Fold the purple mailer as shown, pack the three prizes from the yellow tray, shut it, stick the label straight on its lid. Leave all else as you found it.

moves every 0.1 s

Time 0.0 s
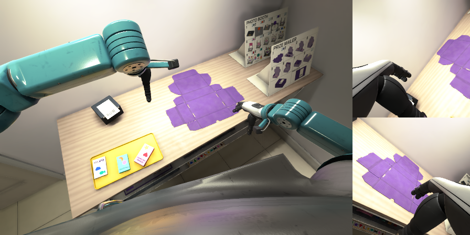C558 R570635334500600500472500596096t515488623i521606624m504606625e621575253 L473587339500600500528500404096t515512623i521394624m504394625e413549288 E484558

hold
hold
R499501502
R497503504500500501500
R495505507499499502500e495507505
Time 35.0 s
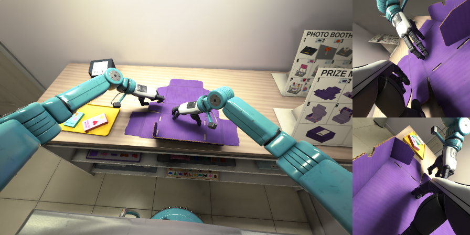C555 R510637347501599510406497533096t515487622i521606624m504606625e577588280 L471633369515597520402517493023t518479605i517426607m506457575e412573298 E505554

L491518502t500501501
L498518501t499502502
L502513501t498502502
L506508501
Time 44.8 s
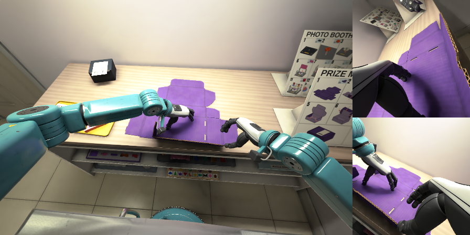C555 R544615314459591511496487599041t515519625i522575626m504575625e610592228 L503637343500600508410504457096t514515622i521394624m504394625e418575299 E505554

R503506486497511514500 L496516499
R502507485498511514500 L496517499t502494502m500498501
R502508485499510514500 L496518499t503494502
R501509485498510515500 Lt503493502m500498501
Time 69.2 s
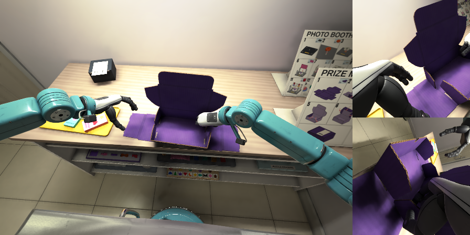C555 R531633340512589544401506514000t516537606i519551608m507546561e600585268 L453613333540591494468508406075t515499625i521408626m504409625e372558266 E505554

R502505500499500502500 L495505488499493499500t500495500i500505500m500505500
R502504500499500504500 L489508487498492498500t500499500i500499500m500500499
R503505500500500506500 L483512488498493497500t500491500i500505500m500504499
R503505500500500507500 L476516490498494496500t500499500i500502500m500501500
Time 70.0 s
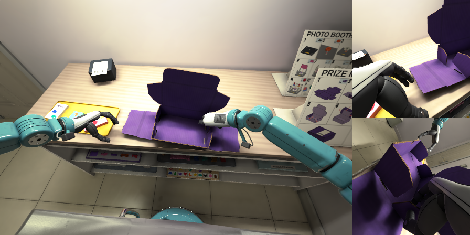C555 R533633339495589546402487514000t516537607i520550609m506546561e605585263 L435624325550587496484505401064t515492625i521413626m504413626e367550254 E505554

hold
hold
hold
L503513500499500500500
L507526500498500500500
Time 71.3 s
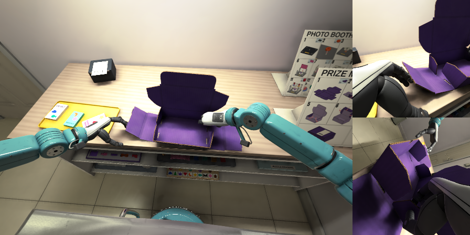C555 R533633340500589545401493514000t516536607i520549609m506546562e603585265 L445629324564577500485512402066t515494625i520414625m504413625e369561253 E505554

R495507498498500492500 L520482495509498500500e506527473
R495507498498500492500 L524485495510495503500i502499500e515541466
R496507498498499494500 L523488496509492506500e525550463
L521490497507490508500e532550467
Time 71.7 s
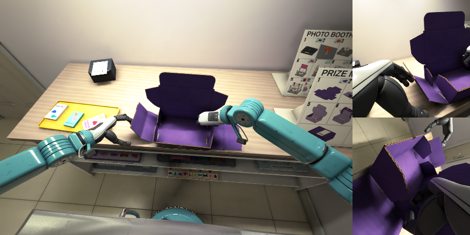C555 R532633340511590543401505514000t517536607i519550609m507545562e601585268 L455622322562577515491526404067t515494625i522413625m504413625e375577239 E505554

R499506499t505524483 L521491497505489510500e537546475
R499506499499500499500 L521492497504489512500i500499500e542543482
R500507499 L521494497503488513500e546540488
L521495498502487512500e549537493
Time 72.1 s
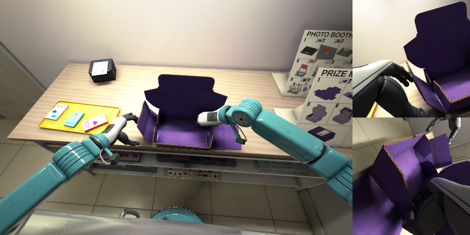C555 R531633340512590543401506514000t517536607i520550609m507545562e600585269 L463619321545585529503531405067t515494625i522412625m504413625e392596231 E505554

R500508499 L520496498502487511500
L519498498501488511500
L519501499504491510500i500501500
L519504499510494509500
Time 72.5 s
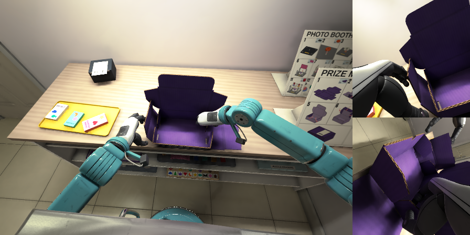C555 R531633340512590543401506514000t517536607i520550608m507545562e600585269 L470619321526589538514536408067t515494625i522411625m504413625e413607229 E505554

L514505498511497507500
L508502499i500502500
hold
L501501501t500497500i500504500m500502500
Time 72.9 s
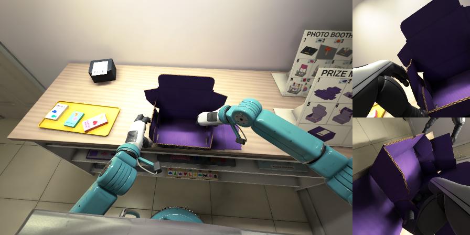C555 R531633340512590543401506514000t517536607i520550608m507545562e600585269 L473619321519586548514546412068t515494625i521411625m504413625e419608224 E505554

Lt501491500i500507500m500503500
R500509499 L503502503503499500500t501487500i500509501m500504500
R500510499 L507504507509497501500t501491500
L509505508511497502500t501498500i500503500m500501500
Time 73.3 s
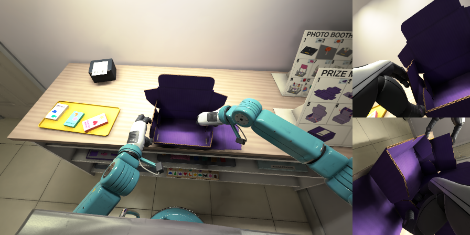C555 R531633340512590543401506514000t517536607i520550608m507545562e600585269 L474620322517583553516551415052t514484625i521418626m504416625e421608223 E505554

R500511499 L510505507510498502500t501503500i500499500m500499500
L510505505507501502500t502500500i501503500m500505500
R500512499 L509505504504504504500t502506500i501496500m500498500
L508505503501508506500t502507500m500497500
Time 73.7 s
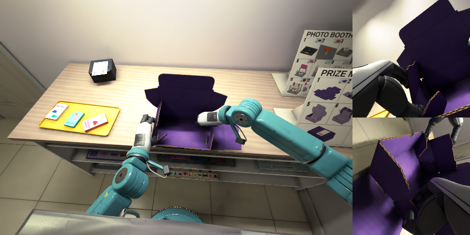C555 R531633340512590543401506514000t517536607i520550608m506545561e600585269 L477621324514577562513561422051t514484624i520419626m504418625e425609221 E505554

R500512499499499499500 L508505503499513508500e477498518
L508505504497516508500t501505500i501498500e471497525
L507506504495515508500i501499500m500499500e471496529
L508508503494515508500e475495530
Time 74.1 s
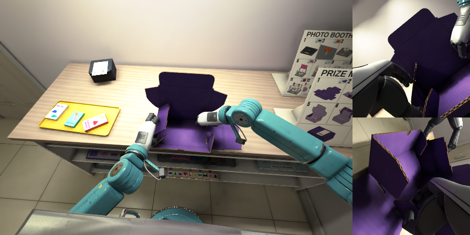C555 R531633340512589543401506514000t517536607i520549608m506545561e600585269 L480622325516580558494560420062t515490624i519414625m504414625e415608230 E505554

L508511503493515509500i502500500m500499500e478493530
Rt504524485 L507512504491511509500e486494531
L505512505488506510500
R500512498 L504512505486503512500t500501500
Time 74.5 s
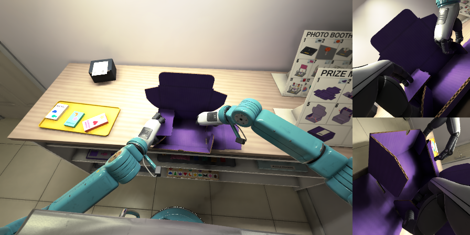C555 R531633341512589543401506514000t517536607i520549608m506545561e600585269 L482625326514588546472548417065t515492624i520413625m504411624e410606242 E505554

L504513504484501513500
L503516504484500513500t500502500i501500500
L503519504483500514500m501501503
L501523504483499515500i501500501m502501504
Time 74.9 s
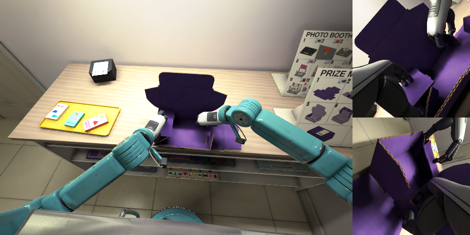C555 R531633341512589543401506514000t517536607i520549608m506545561e600585270 L483624327498594533466531411065t515493625i521412625m502413622e416607254 E505554

L500527504482497515500m503500505
L498528503484497512500
L496513504491498506500m501502503
hold
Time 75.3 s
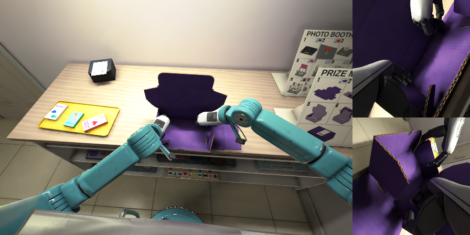C555 R531633340511589543401506514000t517536607i520549608m506545561e600585268 L483630327483597519466512407066t515493624i521413626m506411627e422607259 E505554

Lm499502501
L499502501m499503500
L498500500502501496500t501502500m498504499
L498498498506502490500
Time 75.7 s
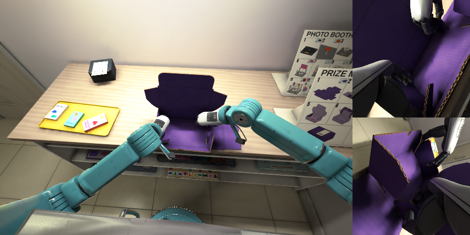C555 R531633340512589543401506514000t517536607i520549608m506545561e600585269 L482631327485597518466512407066t514492624i521413626m506412627e421607258 E505554

L497496497510502486500t501503500m498503499
L497494496511501486500m498502499
L498493495511500486500t502503500m499501499
L498493495512499487500m499501499
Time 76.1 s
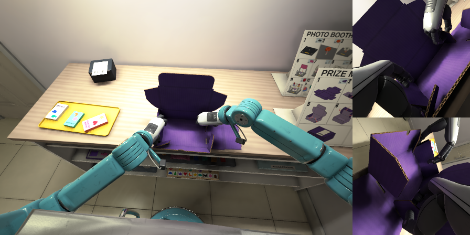C555 R531633340512589543401506514000t517536607i520549608m506545561e600585269 L482628325505594533468533411066t514494625i521413626m504414626e412606248 E505554

L496493494512496488500m500500499e489499471
L494492493512493489500
L493492493512490490500m500500499
L494494494511488491500
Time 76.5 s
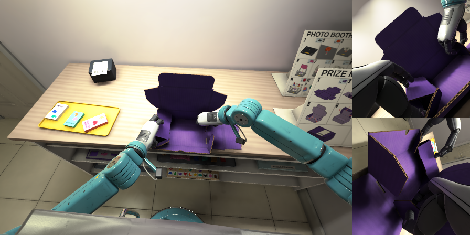C555 R531633340512589543401506514000t517536607i520549608m506545561e600585269 L481624323516585551483553417066t515494625i521413626m504414625e411606235 E505554

L495495495509487491500m500499500
L495496495507486491500t501501499
L494497496506484491500
L494498497505483492500e526502478
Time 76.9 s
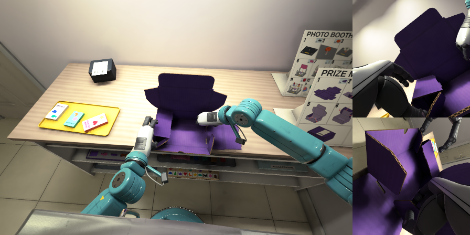C555 R531633340512589543401506514000t517536607i520549608m506545561e600585269 L478621321515576563507563423067t516494624i521413626m504413625e421608220 E505554

L495500498503484492500e519502491
L495501499500484492500m500499500e514503499
L495501499498484492500e514503503
L495501500497484492500t500501501e514504506
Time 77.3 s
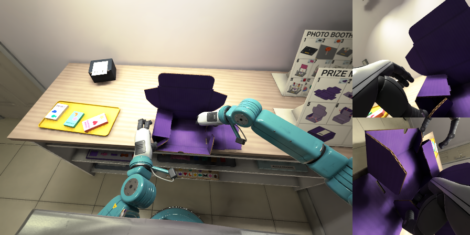C555 R531633340512589543401506514000t517536607i520549608m506545561e600585269 L476621320508574567532562428067t516494624i521413626m504413625e428609218 E505554

L495501501496484492500e514504510
L495502501494484492500t500500501e512505515
L497502501495488494500e509504514
hold
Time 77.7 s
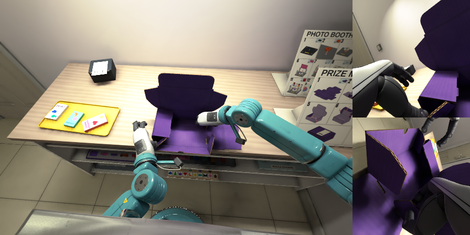C555 R531633340512589543401506514000t517536607i520549608m506545561e600585269 L473621320502577563554552434067t515494625i521413626m504412625e433610223 E505554

L500501501499499500500
hold
hold
Lt500501499
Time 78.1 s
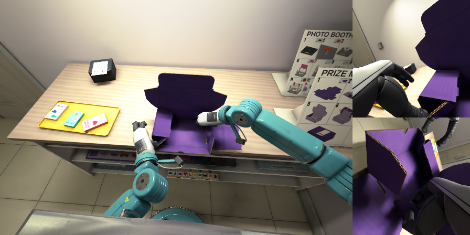C555 R531633340512589543401506514000t517536607i520549608m506545561e600585269 L473621320502578563554552434066t515494625i521413626m504412625e433610224 E505554

hold
L499500501
hold
hold
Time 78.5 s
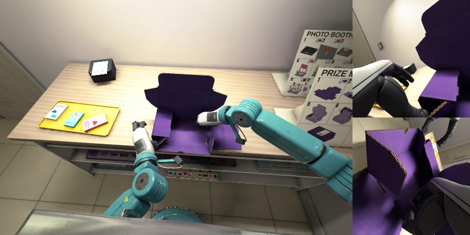C555 R531633340512589543401506514000t517536607i520549608m506545561e600585269 L473621320502578563554552434066t516494624i521413626m504412625e433610224 E505554

L499501502500501500500t499501500
L495500502500508501500e475498507
L490499502500515502500e456494508
L490499497502518504500e451489503
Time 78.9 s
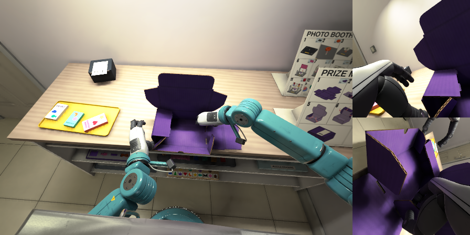C555 R531633340512589543401506514000t517536607i520549608m506545561e600585269 L471621320509578562543553427067t515494624i521413626m504412625e424609225 E505554

L495501491504518506500t500499500
L508503489504515509500
L520504490502511511500
L523503498500509511500
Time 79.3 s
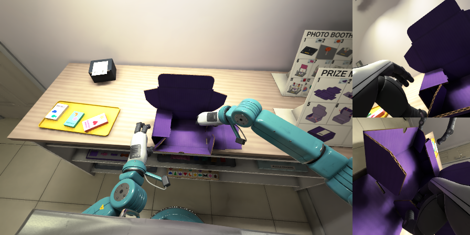C555 R531633340512589543401506514000t517536607i520549608m506545561e600585269 L474621316512576564522560423066t513493624i521413626m504412625e413606225 E505554

L519503507498509509500
L513503515497510508500t503502501
L508502518497511507500t504502501
L503501513498507504500
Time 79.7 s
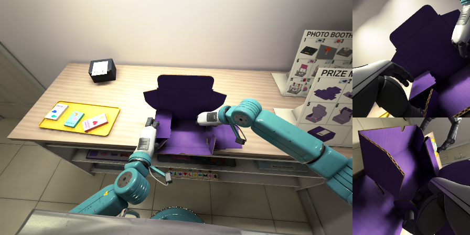C555 R531633340512589544401506514000t517536607i520549608m506545561e600585269 L480622320511580559503559420066t515494625i521413626m504412625e413607233 E505554

Lt502501500
hold
R500501501500500500500 L500500501500500500500
hold
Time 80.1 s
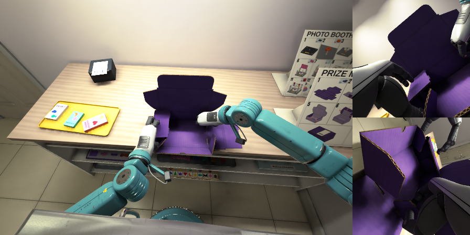C555 R531633340512589543401506514000t517536607i520550608m506545562e600585268 L480622321511580558500559419067t516494625i521413626m504412625e413607234 E505554

R500501501
hold
L500501500i500500499
Lt500500499
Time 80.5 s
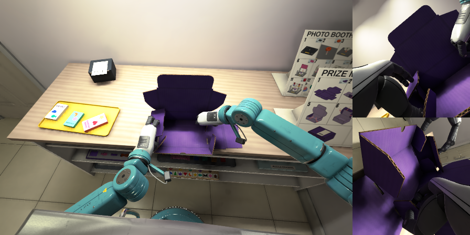C555 R531633340511589543401506514000t517536607i520550608m506545562e600585268 L480622321511580559501559419067t516494625i521413625m504412625e412607234 E505554

R500506498 L502502503499502501500
R501511496499500499500 L503502508499504502500t499500500i499500500
R501512496 L503502509499504502500
hold
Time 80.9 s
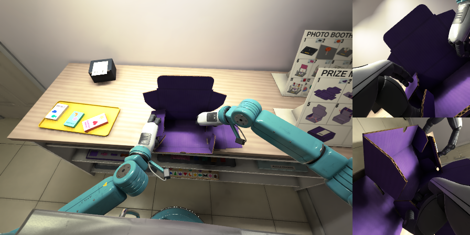C555 R531633340512589544401506514000t517536607i520550608m506545561e600585268 L481623324512581557496558418067t515494624i521412625m504412625e412607237 E505554

hold
hold
Li501501500
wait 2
R501512496
L501500500
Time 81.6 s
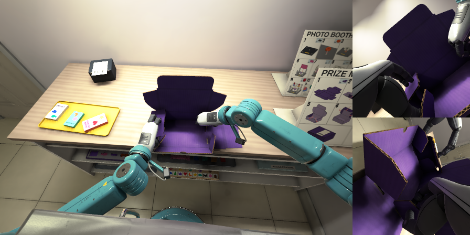C555 R531633340512589544401506514000t517536607i520550608m506545561e600585268 L481623324512581557496558418067t515494624i521413625m504412625e412607238 E505554

Li500500501
hold
hold
L496499495503503503500
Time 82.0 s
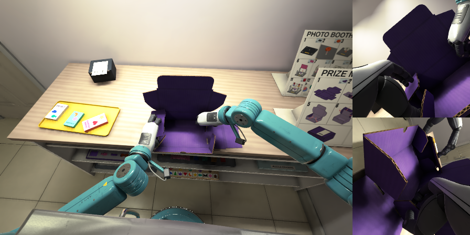C555 R531633340512589544401506514000t517536607i520550608m506545561e600585268 L481623324512581557496558418066t515494624i521413626m504412625e412607237 E505554

L491496488506508506500
L491497485508512505500
L494500485508514501500i500500499
L497502485507515499500
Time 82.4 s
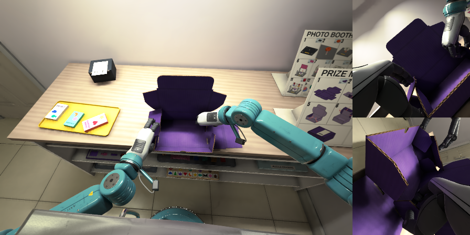C555 R531633340512589544401506514000t517536607i520550608m506545561e600585268 L478621319515577563482564426067t515494624i521412626m504412625e401601234 E505554

L497503486506516498500
L498505485505516497500e475481496
L500507482504517497500
L503509482504516498500
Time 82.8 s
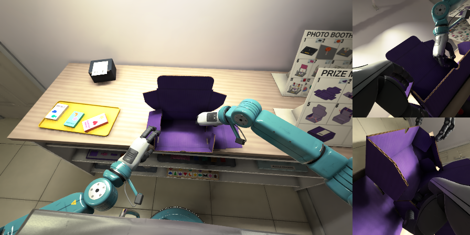C555 R531633340512589544401506514000t517536607i520550608m506545561e600585268 L478623312532570563468571437067t515494624i521412625m504412625e390594231 E505554

L506510484503515498500
L512510489501512499500
L517509495500508499500m501502501
L515505499500504500500
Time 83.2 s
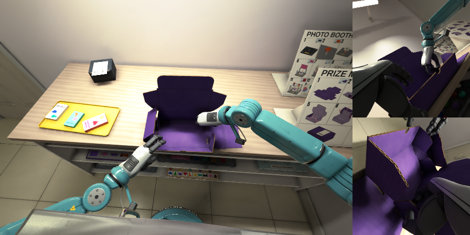C555 R531633340512589544401506514000t517536607i520550608m506545561e600585268 L483627306547567558458574448067t515494624i521412625m504412625e390593231 E505554

L507502501m500501500
hold
L500500501
hold
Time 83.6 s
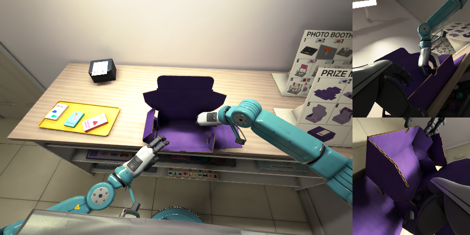C555 R531633340512589544401506514000t517536607i520550608m506545561e600585268 L485627306547567557457574448066t515494624i521412625m504413625e391594231 E505554

L496497501500494500500
L490494502499486502500
L487493502497484503500
L486494502495485502500
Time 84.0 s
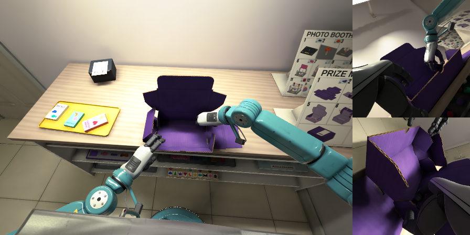C555 R531633340512589544401506514000t517536607i520550608m506545561e600585268 L481625306537569562464572441066t515494624i521412625m504413625e392595227 E505554

L484496502493488499500
L483497502491491496500
L481498503490493493500
L480498504489494491500m500499500
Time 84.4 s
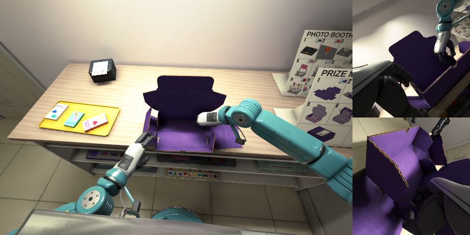C555 R531633340512589544401506514000t517536607i520550608m506545561e600585268 L473624307532575558477565428066t515494624i521412625m504413625e390593225 E505554

L480499504488495488500e482485506
L481499504487496486500e481483507
L483500504487496486500
L485499503488497486500
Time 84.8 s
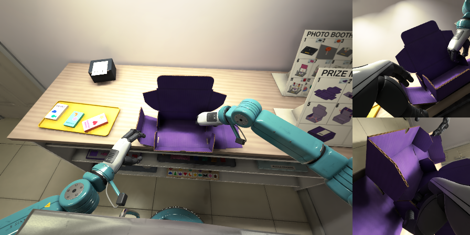C555 R531633340512589544401506514000t517536607i520550608m506545561e600585268 L466623307543578546493553416067t515494624i521412625m504413625e383586226 E505554

L488502504488500487500
L490505506488503487500
L492508508488505486500
L493509508489506486500
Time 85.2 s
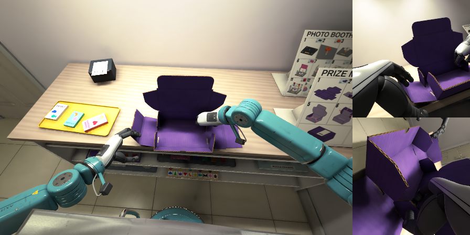C555 R531633340512589544401506514000t517536607i520550608m506545561e600585268 L462624309557575533500540408067t515494624i521412625m504413625e377579230 E505554

L497509507491504485500
L502507505493502484500
L509505503498500486500
L513502502503499490500
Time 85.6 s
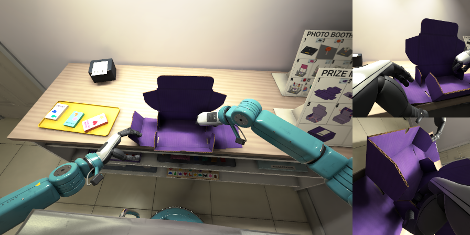C555 R531633340512589544401506514000t517536607i520550608m506545561e600585268 L462627311575563521503529404067t515494624i521412625m504412625e381583228 E505554

L515500501510499493500
L513499501516500496500
L512500500517500499500
L513500501516499500500
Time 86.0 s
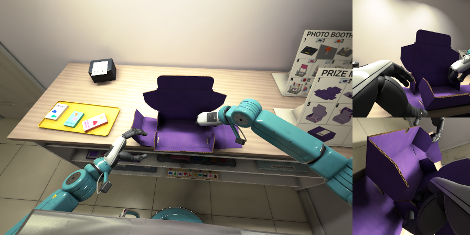C555 R531633340512589544401506514000t517536607i520550608m506545561e600585268 L468626311580552531506544411067t515494624i521412625m504412625e399596214 E505554

L514500501512497504500
L515499500508493510500
L515498499505490514500
L514497500503489515500
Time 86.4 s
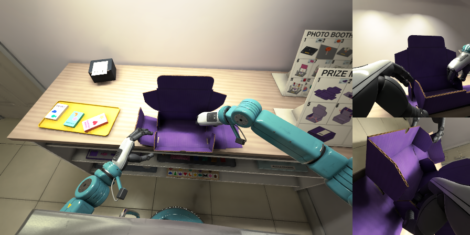C555 R531633340512589544401506514000t517536607i520550608m506545561e600585268 L475626312570555546507560420067t515494624i521412625m504412625e412601208 E505554

L513498500501489515500
L513498499500489514500e497502507
L509499499499492510500e497502507
Le498501504
